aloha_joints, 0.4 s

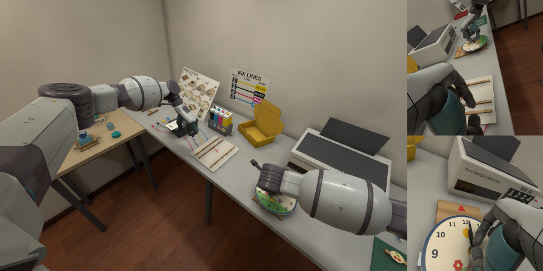R joints 82 36 -99 111 33 -98 130, 623 -122 46, 5 1 -100, 67 -74 3, 0, tips 24 46 132, 29 69 134, 9 56 79. L joints 94 48 -97 59 131 -77 -88, 741 379 131, -13 0 -99, 2 100 0, 4, tips 24 -40 133, 26 -76 136, 9 -54 93. Torso joints 533. Base. Camera 149 33 718, 69 29 -66, 39 -92 0
[1.640, 0.833, -1.701, 1.027, 2.281, -1.338, -1.535, 0.03, 0.024, -0.040, 0.133, 0.026, -0.076, 0.136, 0.009, -0.054, 0.093, 1.438, 0.629, -1.735, 1.929, 0.574, -1.719, 2.263, 0.00, 0.024, 0.046, 0.132, 0.029, 0.069, 0.134, 0.009, 0.056, 0.079, 0.533, 0.000, 0.000, 0.000]

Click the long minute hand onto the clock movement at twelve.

[1.642, 0.834, -1.700, 1.030, 2.280, -1.338, -1.534, 0.04, 0.024, -0.040, 0.133, 0.027, -0.076, 0.136, 0.009, -0.054, 0.092, 1.440, 0.630, -1.731, 1.935, 0.578, -1.726, 2.258, 0.00, 0.024, 0.052, 0.130, 0.029, 0.062, 0.131, 0.009, 0.056, 0.079, 0.533, 0.000, 0.000, 0.000]
